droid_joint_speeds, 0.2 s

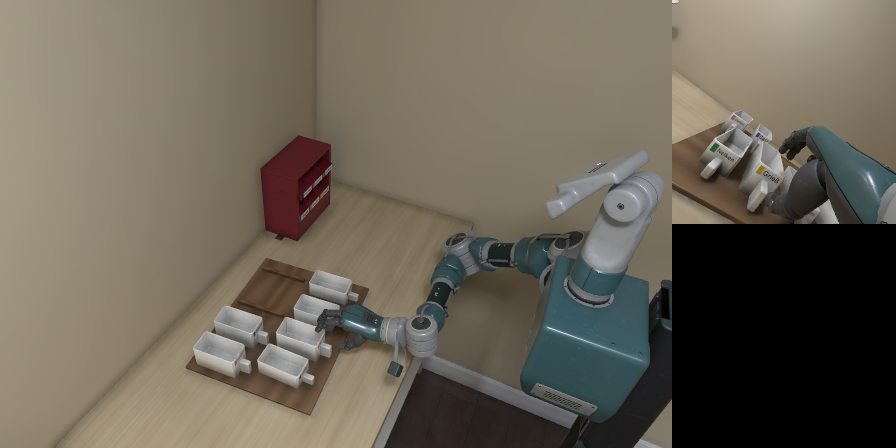R joints 51 27 -87 121 -25 -87 85, 515 52 89, 64 6 -76, 76 7 64, 56, tips 15 12 124, 24 83 126, 6 82 125, -10 41 66, -21 39 60. Torso joints 705. Base. Camera 188 736 1050, 33 -70 -63, -89 -45 2

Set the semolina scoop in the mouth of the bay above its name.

[-0.07, -0.05, -0.10, -0.30, -0.13, 0.19, 0.19, 0.50, 0.001, 0.016, 0.000, 0.000, -0.020, 0.000, 0.000, -0.019, 0.000, 0.000, 0.000, 0.000, 0.000, 0.000, 0.000, 0.005, 0.000, 0.000, 0.00]
